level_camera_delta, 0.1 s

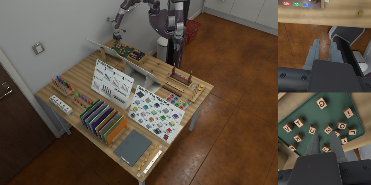R -268 1337 1805, 1 100 -1, -60 1 80, 25. L 306 1151 1466, 1 100 0, -70 1 72, 23. Base. Camera 1420, -2 77 64, 100 3 0

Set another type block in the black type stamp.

R472510531501530501500 L500500500 B500500500
